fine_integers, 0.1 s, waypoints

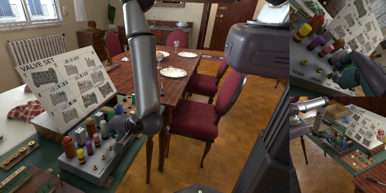R 471 131 97, 23 -26 -94, 94 -18 28, 7, tips 15 36 124, 24 57 126, 7 59 126, -10 40 57, -21 40 52. Base. Camera 183 541 558, 34 -81 -49, -92 -40 2
47131,13070,9742,21761,17474,253,703,1507,3625,12436,2369,5744,12569,664,5913,12582,-987,4047,5705,-2147,4033,5190,0,0,0

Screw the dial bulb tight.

47305,13152,9766,27017,7536,-1860,0,1677,5046,11947,2206,5008,12320,610,5066,12180,-987,4245,5614,-2069,3956,5235,41,14,-8
